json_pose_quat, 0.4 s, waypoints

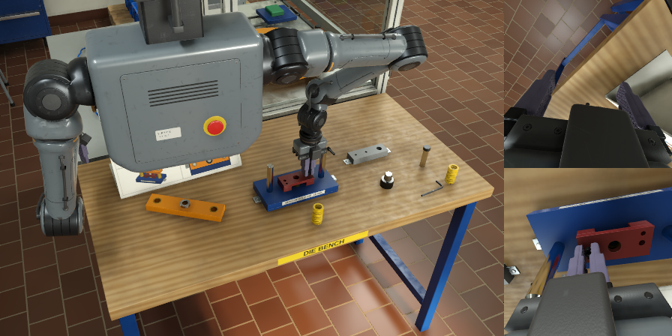R 223 -415 71, 0 0 -100, -12 99 0, 11. L 380 300 132, 0 0 -100, 63 -77 0, 94. Base. Camera -938 119 1144, 73 -22 -64, -29 -96 0
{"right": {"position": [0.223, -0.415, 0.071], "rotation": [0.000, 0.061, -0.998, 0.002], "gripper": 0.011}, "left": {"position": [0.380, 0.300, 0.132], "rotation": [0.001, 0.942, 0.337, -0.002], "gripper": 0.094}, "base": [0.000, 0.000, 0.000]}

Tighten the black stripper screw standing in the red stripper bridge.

{"right": {"position": [0.224, -0.415, 0.072], "rotation": [0.001, -0.376, -0.927, 0.002], "gripper": 0.000}, "left": {"position": [0.379, 0.300, 0.132]}}
